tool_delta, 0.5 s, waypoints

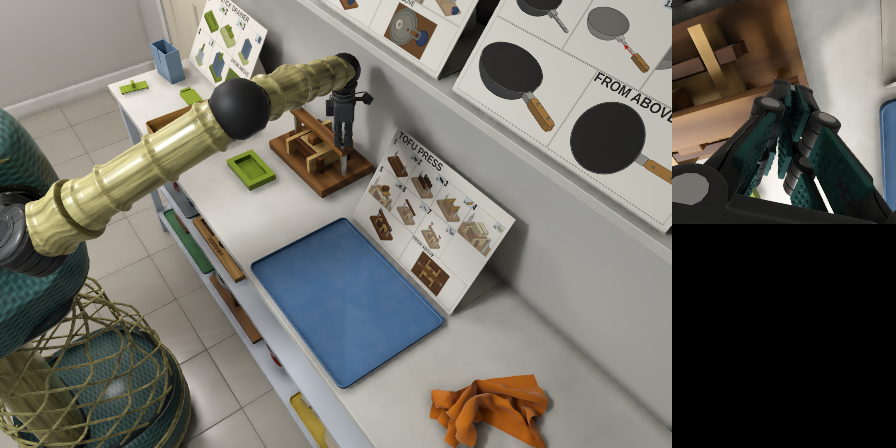R 15 1022 1283, -1 100 1, 5 1 -100, 3. Base. Camera 1187, 0 73 68, 100 1 0

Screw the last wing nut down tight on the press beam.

R499500500499500605497 B500500500
